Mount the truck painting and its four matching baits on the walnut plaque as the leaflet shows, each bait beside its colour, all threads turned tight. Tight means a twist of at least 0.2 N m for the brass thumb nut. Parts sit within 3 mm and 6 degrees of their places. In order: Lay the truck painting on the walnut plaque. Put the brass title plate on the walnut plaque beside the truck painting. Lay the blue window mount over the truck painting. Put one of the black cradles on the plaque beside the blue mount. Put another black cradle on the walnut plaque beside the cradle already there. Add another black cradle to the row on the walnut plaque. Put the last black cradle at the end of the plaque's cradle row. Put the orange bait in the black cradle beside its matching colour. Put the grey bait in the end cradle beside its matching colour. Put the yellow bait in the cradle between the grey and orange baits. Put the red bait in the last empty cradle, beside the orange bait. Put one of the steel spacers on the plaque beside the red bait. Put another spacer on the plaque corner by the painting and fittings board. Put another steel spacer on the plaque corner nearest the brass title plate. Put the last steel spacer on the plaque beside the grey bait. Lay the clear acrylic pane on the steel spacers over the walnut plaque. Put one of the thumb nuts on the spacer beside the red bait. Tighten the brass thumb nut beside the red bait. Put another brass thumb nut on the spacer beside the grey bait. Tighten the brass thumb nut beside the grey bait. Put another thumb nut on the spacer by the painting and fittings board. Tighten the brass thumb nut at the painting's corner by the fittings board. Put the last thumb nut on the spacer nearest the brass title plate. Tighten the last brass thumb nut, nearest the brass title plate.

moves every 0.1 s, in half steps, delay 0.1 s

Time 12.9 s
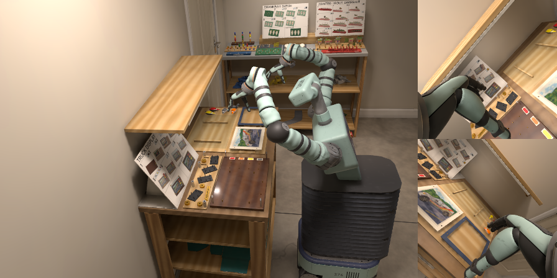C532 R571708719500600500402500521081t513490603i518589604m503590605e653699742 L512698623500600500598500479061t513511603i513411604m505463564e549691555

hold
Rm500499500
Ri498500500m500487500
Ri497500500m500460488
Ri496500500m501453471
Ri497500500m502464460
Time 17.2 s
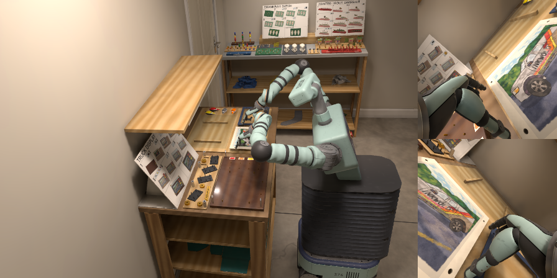C532 R532766703499600500402499522061t513489603i513589604m505537562e613697740 L518766641499600500598501478061t513511603i513411604m505463562e532718561

R502514492e483510501 L504514507
R501502488 L506502510
hold
hold
hold
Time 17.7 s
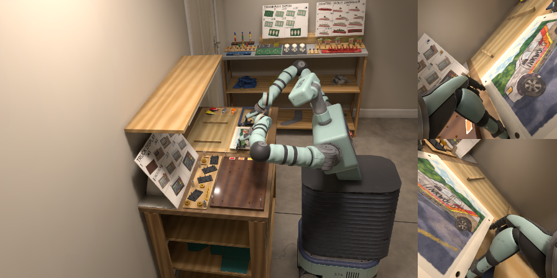C532 R532768702499600500402499522061t512489603i512589604m505537562e611698740 L519768642499600500598501478061t512510603i512411604m505463562e531719563

R501496496
Rt502500500 L502498501t502500500
R502496494 L503498503
Rt503500500
Li502500500
R500496494t504499500i502500500 L503496503
Lt504500500
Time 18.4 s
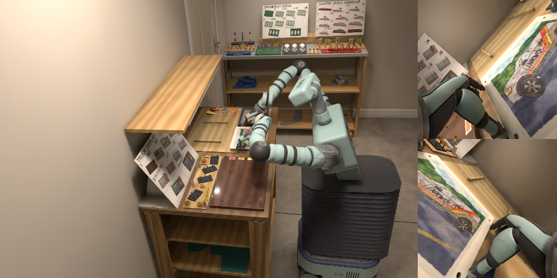C532 R532768702499600500402499522060t511490603i512589604m505537562e611698740 L519768643499600500598501478060t511510603i511412604m505463562e531719563

R502496494t505500500i503501500 Li503499500
Rt506501501 L503496503t506500500
R502490494t507501501i504502500 L503490503i504498500
R502480494i504502500 L503480503i504498500
R502468492t508501500 L503468503t507500500
